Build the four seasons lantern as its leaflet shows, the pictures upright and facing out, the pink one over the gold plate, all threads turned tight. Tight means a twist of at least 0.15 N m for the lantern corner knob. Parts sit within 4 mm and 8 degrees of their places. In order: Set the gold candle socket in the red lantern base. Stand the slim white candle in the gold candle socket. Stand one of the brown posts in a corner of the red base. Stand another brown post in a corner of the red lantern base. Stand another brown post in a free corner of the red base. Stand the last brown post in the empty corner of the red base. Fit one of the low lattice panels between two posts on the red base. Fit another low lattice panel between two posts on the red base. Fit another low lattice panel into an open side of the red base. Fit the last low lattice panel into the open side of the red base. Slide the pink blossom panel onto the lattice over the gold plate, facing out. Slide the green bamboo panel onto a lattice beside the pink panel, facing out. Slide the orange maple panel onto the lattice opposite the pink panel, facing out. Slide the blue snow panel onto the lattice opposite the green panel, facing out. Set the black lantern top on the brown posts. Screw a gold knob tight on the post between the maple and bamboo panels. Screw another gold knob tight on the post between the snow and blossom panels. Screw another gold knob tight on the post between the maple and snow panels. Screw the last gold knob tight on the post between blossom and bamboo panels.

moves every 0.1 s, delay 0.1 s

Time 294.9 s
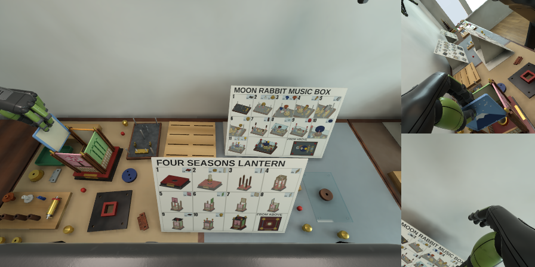C555 R572525362500600499500501600096t515488623i521606624m504606625r487607622l472604602e611521290 L380606333519598497402519502000t514461624i523447625m506446625r490457556l478458551e372551272 E500555

L501530500
L501531499
L501530498
L501524499
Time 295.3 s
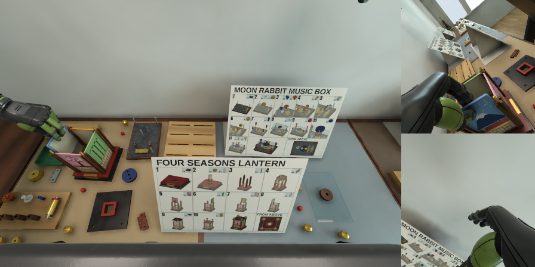C555 R572524362500600499500501600096t515488623i521606624m504606625r487607622l472604602e611521290 L380619333519598497402520502000t514461624i523447625m506446625r490457556l478458551e374556275 E500555

L501518499
L501509499
hold
hold
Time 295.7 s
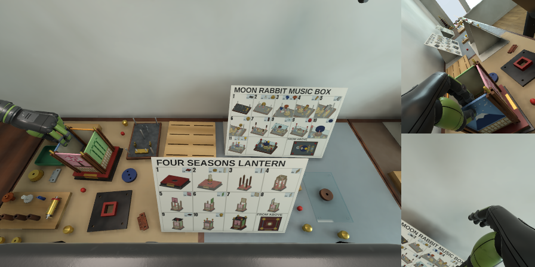C555 R572524362500600499500501600096t515488623i521606624m504606625r487607622l472604602e611521290 L380624333519598497402519502000t514461624i524447625m506446625r490457556l478458551e375558276 E500555

Lt501491497i499504498m500504498
Lt500497499i500502499m500501499
Lt500501500i500499500m500499500
Lt500503500i500497500m500497500
Lt500505500i500495500m500495500
Lt500508500i500491500m500492500r500502503l501502503
Lt500505500r501503504l501503505
